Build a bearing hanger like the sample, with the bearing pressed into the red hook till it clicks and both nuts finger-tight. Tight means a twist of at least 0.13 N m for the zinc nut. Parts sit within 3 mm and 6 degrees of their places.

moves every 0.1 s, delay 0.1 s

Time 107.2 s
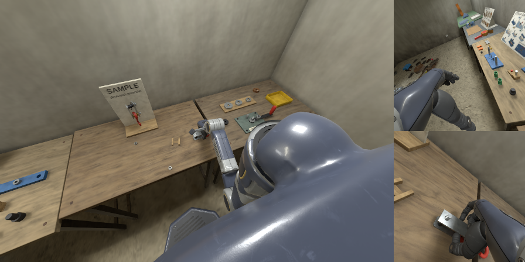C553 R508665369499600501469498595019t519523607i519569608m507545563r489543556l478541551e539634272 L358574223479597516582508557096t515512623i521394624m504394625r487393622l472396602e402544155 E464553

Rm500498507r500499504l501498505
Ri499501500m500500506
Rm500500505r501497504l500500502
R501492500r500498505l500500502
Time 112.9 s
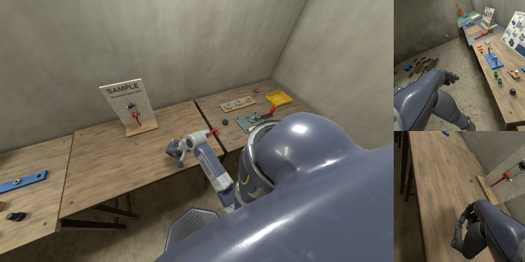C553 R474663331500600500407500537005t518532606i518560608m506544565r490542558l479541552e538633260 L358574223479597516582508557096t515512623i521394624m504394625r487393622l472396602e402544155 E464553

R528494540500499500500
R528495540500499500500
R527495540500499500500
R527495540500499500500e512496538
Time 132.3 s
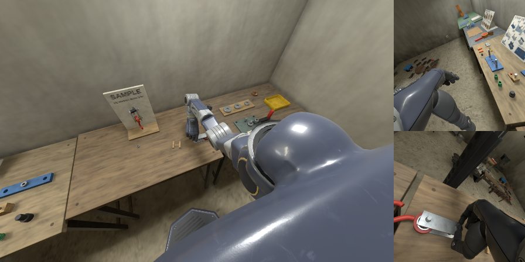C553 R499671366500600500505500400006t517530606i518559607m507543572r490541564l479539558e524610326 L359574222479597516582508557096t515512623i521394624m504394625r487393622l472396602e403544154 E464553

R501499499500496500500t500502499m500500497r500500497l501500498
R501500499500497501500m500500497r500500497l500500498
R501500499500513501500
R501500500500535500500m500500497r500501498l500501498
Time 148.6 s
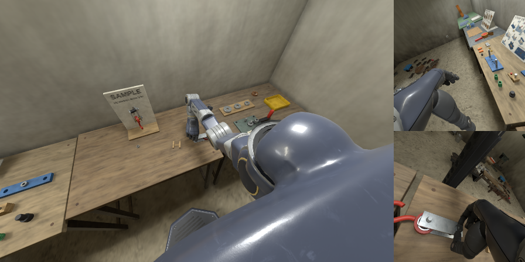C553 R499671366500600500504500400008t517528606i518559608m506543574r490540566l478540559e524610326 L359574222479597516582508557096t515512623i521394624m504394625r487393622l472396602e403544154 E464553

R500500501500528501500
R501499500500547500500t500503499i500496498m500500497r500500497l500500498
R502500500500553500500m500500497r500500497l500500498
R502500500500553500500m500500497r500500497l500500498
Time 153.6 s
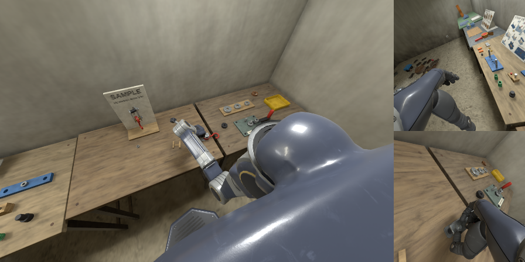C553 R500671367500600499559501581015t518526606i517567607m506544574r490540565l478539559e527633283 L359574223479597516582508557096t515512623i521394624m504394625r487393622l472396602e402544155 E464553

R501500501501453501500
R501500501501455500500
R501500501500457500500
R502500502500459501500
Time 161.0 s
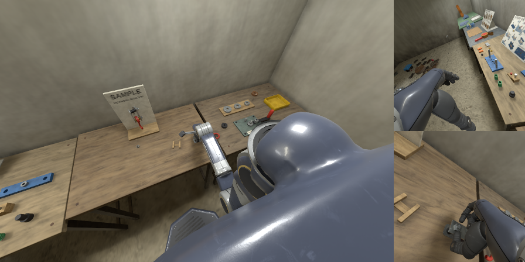C553 R500671367500600500483500598015t518526608i517567609m506544565r490542557l478541551e536634271 L358574223479597516582508557096t515512623i521394624m504394625r487393622l472396602e402544155 E464553

Rm500500506r500499506l501499505
Rm500500505
R501497500r500499505l500500503
R501492500m500500502r500500502l500500502
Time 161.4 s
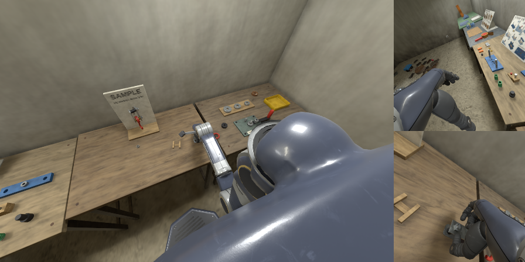C553 R500671367500600500482500598019t517523606i517570608m506544572r490541563l479540557e536634271 L358574223479597516582508557096t515512623i521394624m504394625r487393622l472396602e402544155 E464553

R501489499r500500502
R501491499r500500501
R501494500l501500501
hold
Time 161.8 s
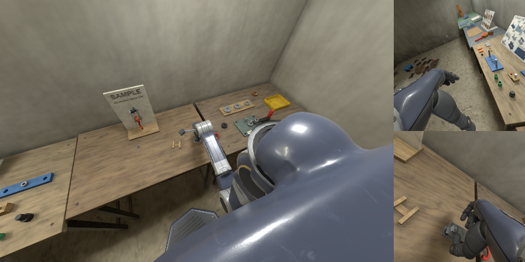C553 R500667367500600500482500598019t517523606i517571608m506544574r490541566l478540559e535634272 L358574223479597516582508557096t515512623i521394624m504394625r487393622l472396602e402544155 E464553

Rl500499501
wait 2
R501499500 L501501499
Re500504501 L501504499e500505500
Re499509502 L502508500e500509500
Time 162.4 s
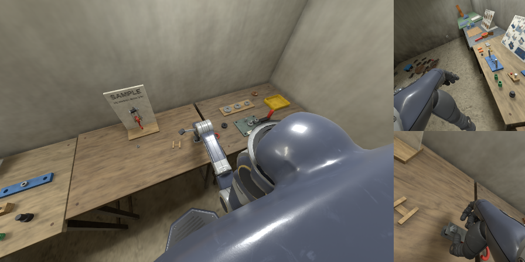C553 R500666367500600500482500598019t517523606i517571608m506544574r490540566l478539560e535634272 L358574223479597516582508557096t515512623i521394624m504394625r487393622l472396602e402544155 E464553

Re499512503 L502510500e500511500
R501500500e499511503 L501509500e500510500
Re499507502 L501505499e500506500
hold
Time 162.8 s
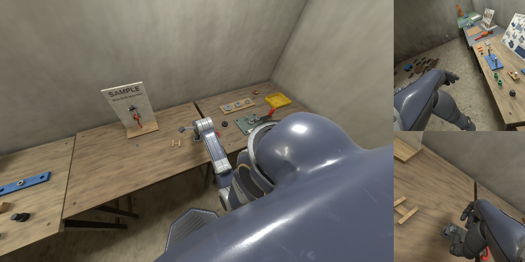C553 R500662367500600500483500598019t517523606i517571608m506544574r490540566l478539560e535634273 L358574223479597516582508557096t515512623i521394624m504394625r487393622l472396602e402544155 E464553

R501499499
hold
L502500500
hold
R492501499500496500500t500501500i500498500
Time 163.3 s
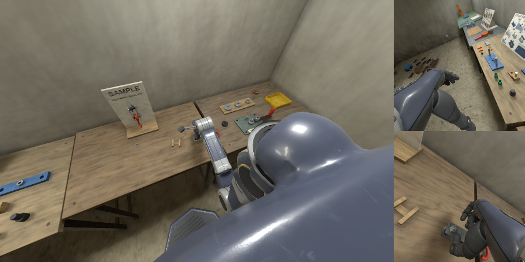C553 R500662367500600500482500598019t517523606i517571608m506544574r490540566l478539560e535634273 L358574223479597516582508557096t515512623i521394624m504394625r487393622l472396602e402544155 E464553

R476503498500490500500t500504499i501496499m500500498r500500498l501501498
R463504498500486500500t500501500i500499500m500500501r500499500l501500500
R456504497500483500500t500503499i500497499m500500499r500500499l500500499
R454504497501482500500t500500501i500501500m500500501r500500501l500500501
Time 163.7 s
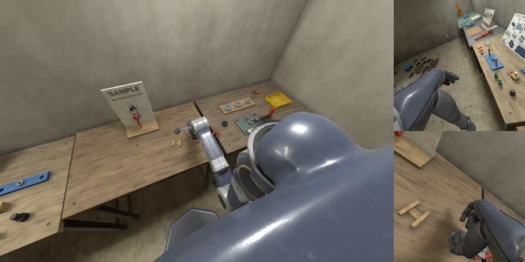C553 R491663367500600500470500595015t517525606i517568607m506544573r490540565l479539559e533634276 L358574223479597516582508557096t515512623i521394624m504394625r487393622l472396602e402544155 E464553

R454504497501482501500
R453504496500482501500
R453503496500482500500
R454504497500481500500
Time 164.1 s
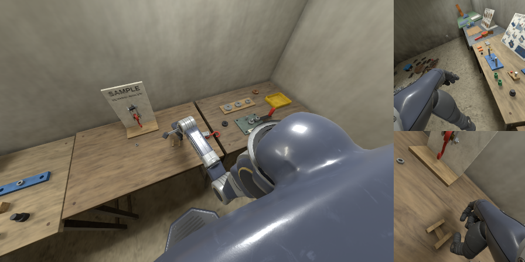C553 R472665366500600500447500585015t517526607i517568607m506544574r490540566l479539559e529633283 L358574223479597516582508557096t515512623i521394624m504394625r487393622l472396602e403544155 E464553

R454504497500481501500
R454504497500482501500
R454504497500482501500
R454503497500482501500
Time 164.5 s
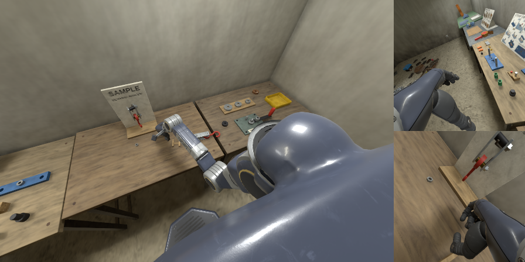C553 R448667364501600500423501564016t517525607i517569607m506544574r490540566l479539560e521629293 L359574223479597516582508557096t515512623i521394624m504394625r487393622l472396602e403544155 E464553

R454503496501482501500
R454504496501482501500
R454504497500482501500
R457503498500483501500
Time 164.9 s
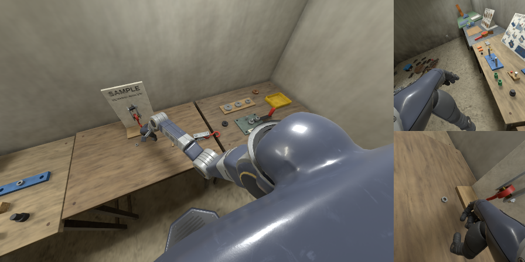C553 R430669363501600500410500543016t517525607i517569607m506544574r490540566l479539560e510622304 L359574222479597516582508557096t515512623i521394624m504394625r487393622l472396602e403544154 E464553

R463502498500486501500
R475501498500490501500
hold
R500499499
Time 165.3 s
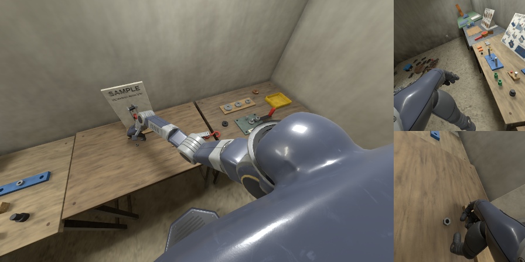C553 R412671362501600500402501521016t517525607i517569607m506544574r490540566l479539560e497609312 L359574222479597516582508557096t515512623i521394624m504394625r487393622l472396602e403544154 E464553

hold
hold
hold
R499504494
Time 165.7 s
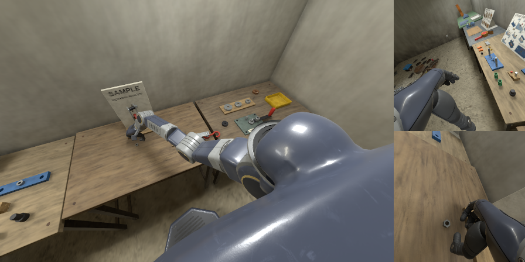C553 R410671362500600500402500519016t517525607i517569607m506544574r490540566l479539560e496609312 L359574222479597516582508557096t515512623i521394624m504394625r487393622l472396602e403544154 E464553

R497507488500501500500
R498509487500502500500
R499510490
R500510494
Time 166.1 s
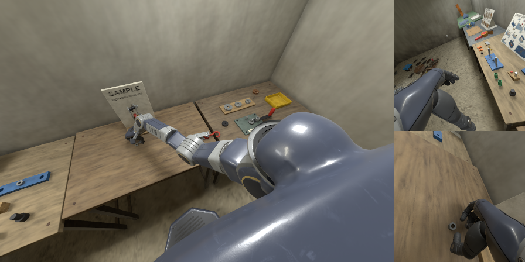C553 R409674358500600500402500520016t517525607i517569607m506544574r490540566l479539560e497610310 L359574222479597516582508557096t515512623i521394624m504394625r487393622l472396602e403544154 E464553

R501510497
R501506499
hold
hold
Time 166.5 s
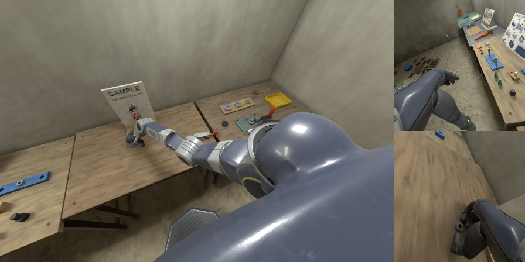C553 R408678356500600500402500521016t517525607i517569607m506544574r490540566l479539560e496610309 L359574222479597516582508557096t515512623i521394624m504394625r487393622l472396602e403544154 E464553

Rt500505500i500496501
hold
Ri500495501
Ri501495500
Ri501495500
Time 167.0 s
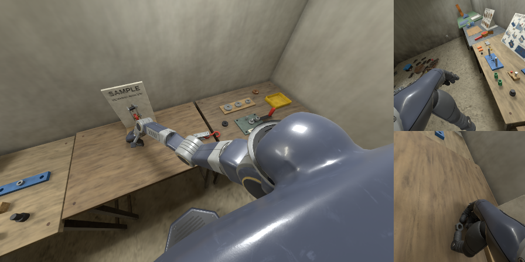C553 R408678356500600500402500521010t517530607i517565608m506544574r490540566l479539560e496610309 L359574222479597516582508557096t515512623i521394624m504394625r487393622l472396602e403544155 E464553

Rt501502500i501495500
Rt500503500i500495500
Rt501500499i500499499
R503498499t500502498i500498498m500500498r500500498l500500498
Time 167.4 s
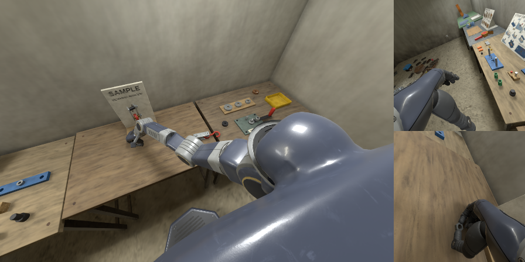C553 R408678356500600500402500521006t517531607i518560608m506544574r490540566l479539560e496610309 L359574222479597516582508557096t515512623i521394624m504394625r487393622l472396602e403544155 E464553

R506487500500501500500m500500497r500500497l501500497
R511475502t500504499i500496499m500500497r500500497
R525473504t500503499i501496499m500500497r500500497l501500497
R540478506m500500497r500500497
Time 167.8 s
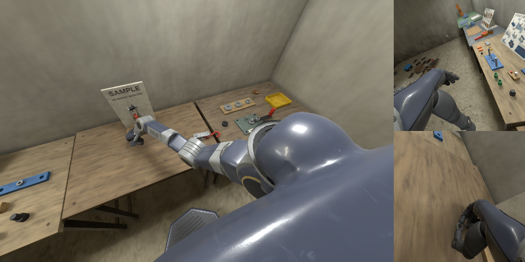C553 R411672357500600500402500521005t518532606i518560607m506544571r490540563l479539557e499613308 L359574222479597516582508557096t515512623i521394624m504394625r487393622l472396602e403544154 E464553

R548484508i501495498m500500497r500500497l500500498
R550490509
R551494509m500500497r500501498l500501498
R551496508
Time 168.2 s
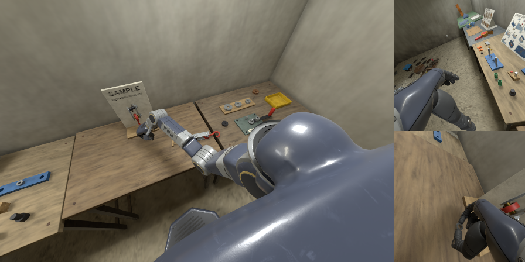C553 R430665360500600501402499522005t518532606i518560608m507544568r490540560l479539554e512622305 L359574222479597516582508557096t515512623i521394624m504394625r487393622l472396602e403544154 E464553

R551496508
R551497509500501500500m500501498r499501499l500501499
R551497509
R552497509
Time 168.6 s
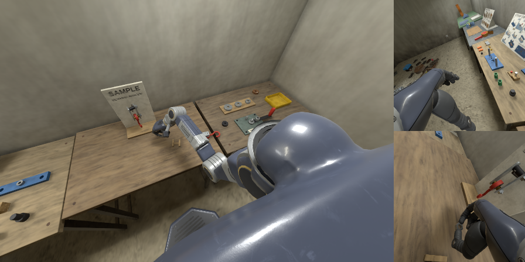C553 R452663363499600501403499522005t518532607i518560608m507544565r490541559l479540553e522627299 L359574222479597516582508557096t515512623i521394624m504394625r487393622l472396602e403544154 E464553

R552497509
R551497508
R550497509
R550497509
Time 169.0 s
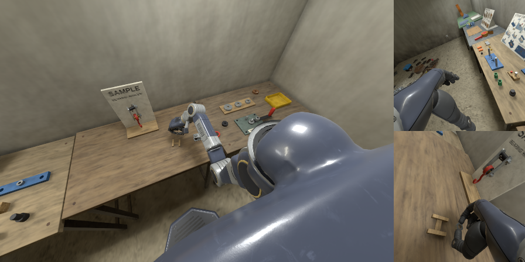C553 R474662367499600501403499523005t518532607i518560608m507545564r490542558l478541552e529630296 L359574222479597516582508557096t515512623i521394624m504394625r487393622l472396602e403544154 E464553

R551497508
R551497508499501499500
R550498508
R549500508
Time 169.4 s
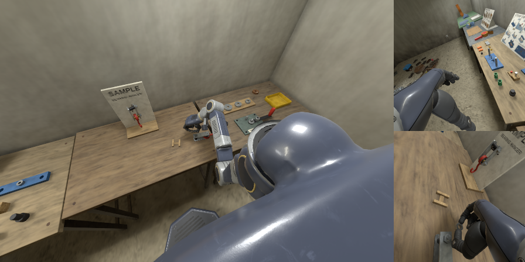C553 R494661370499600500403499523005t518532607i518560608m507545564r490542558l478541552e533630296 L358574222479597516582508557096t515512623i521394624m504394625r487393622l472396602e403544154 E464553

R542503507500500500500
R533506505
R519504503
hold
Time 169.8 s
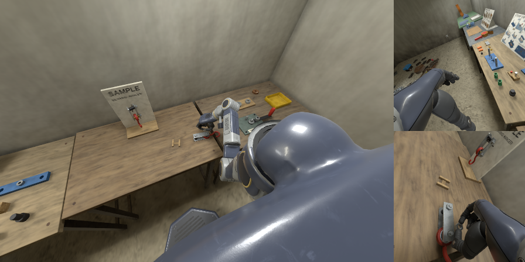C553 R514662374499600500403499523005t518532607i518560608m507545564r490542558l478541552e536629298 L358574223479597516582508557096t515512623i521394624m504394625r487393622l472396602e402544154 E464553

hold
hold
hold
hold
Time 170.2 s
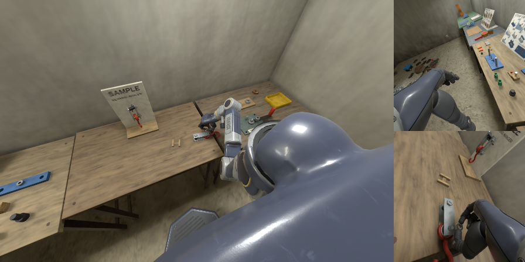C553 R516662374500600500403500523005t518532607i518560608m507545564r490542558l478541552e537629299 L358574223479597516582508557096t515512623i521394624m504394625r487393622l472396602e402544155 E464553

R500500499
hold
hold
hold
R501500496
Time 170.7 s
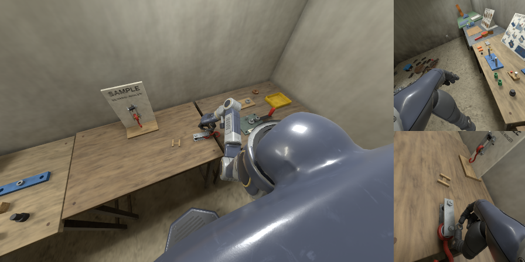C553 R516663374500600500403500523005t518532607i518560608m507545564r490542558l478541552e536629299 L358574223479597516582508557096t515512623i521394624m504394625r487393622l472396602e402544154 E464553

R502502493
R502502493
R502501496
R501501498
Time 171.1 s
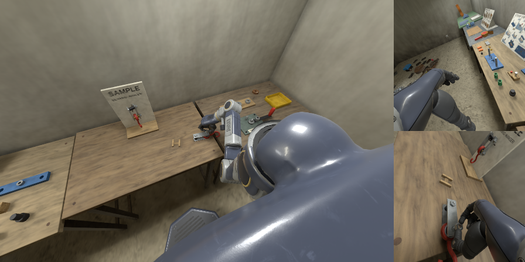C553 R516663372500600500403500523005t518532607i518560608m507545564r490542558l478541552e536630297 L358574223479597516582508557096t515512623i521394624m504394625r487393622l472396602e402544155 E464553

R501502499
R501503499
R501503500
R501504500
